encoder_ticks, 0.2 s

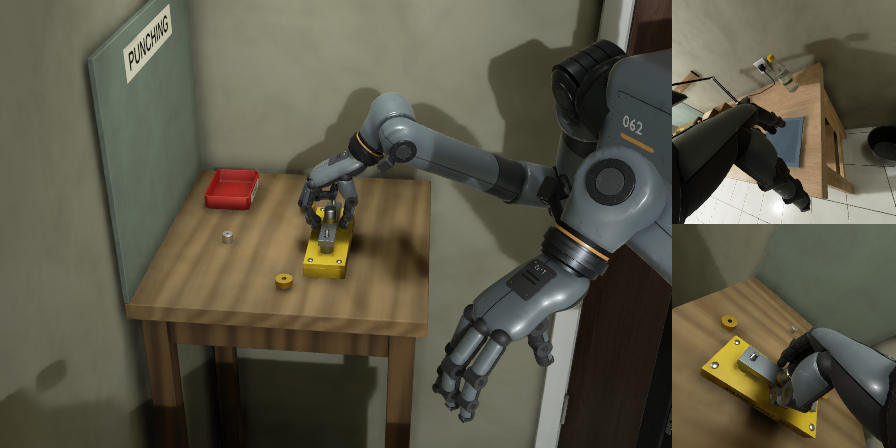R joints -24 19 28 132 20 -80 17, 353 -516 59, 1 0 -100, 85 -53 1, 33, tips 17 22 124, 26 72 124, 6 70 125, -13 41 67. L joints 41 62 -30 142 51 -100 69, 483 147 254, 0 0 -100, -100 0 0, 96, tips 17 13 122, 29 -106 123, 6 -107 125, -18 -107 121. Torso joints 676. Base. Camera 931 685 822, -38 -78 -50, -90 44 0
1774,2266,2371,3548,2279,1139,2241,33,17,22,124,26,72,124,6,70,125,-13,41,67,2518,2754,1712,3666,2632,905,2834,96,17,13,122,29,-106,123,6,-107,125,-18,-107,121,676,0,0,2048

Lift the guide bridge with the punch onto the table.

1774,2266,2372,3548,2279,1139,2241,25,17,26,123,26,68,124,6,65,125,-13,41,66,2518,2755,1712,3666,2632,904,2834,96,17,13,122,29,-106,123,6,-107,125,-18,-107,121,676,0,0,2048
